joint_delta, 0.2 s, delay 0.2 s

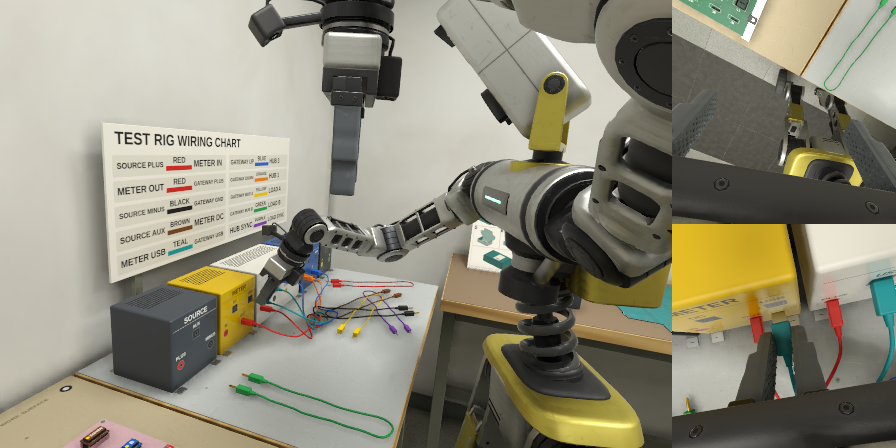R joints 43 33 -48 103 27 -94 61, 528 -194 99, 48 -14 -87, -28 -96 0, 15. L joints 139 54 -102 106 -54 109 -125, 344 242 423, 0 0 -100, 0 -100 0, 110. Torso joints 480. Base. Camera 329 635 453, 5 -98 -20, -100 -7 6

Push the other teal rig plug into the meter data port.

R504496498487495508495485 B500500500
